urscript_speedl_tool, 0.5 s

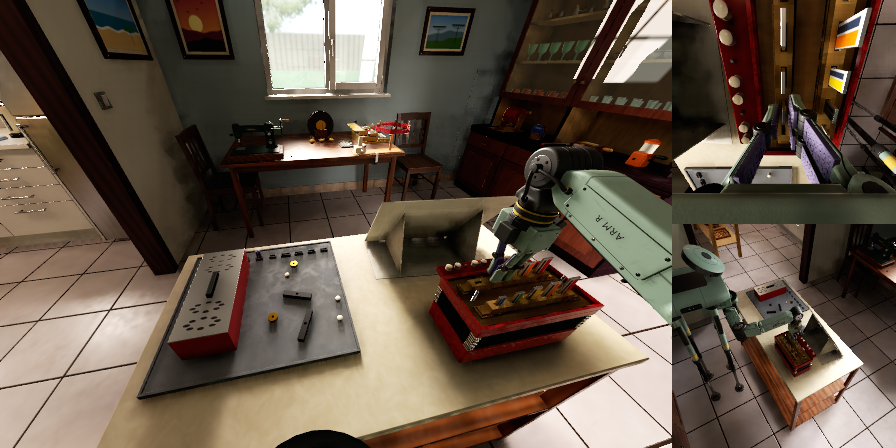R 371 384 355, 0 100 0, 18 0 -98, 12. Base. Camera 571, 0 58 82, 100 0 0

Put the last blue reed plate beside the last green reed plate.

speedl(in_tool([-0.114, -0.065, -0.081, 0.01, 0.00, 0.00]), a=5)
rq_move(225)
set_base([0.000, 0.000, 0.000])
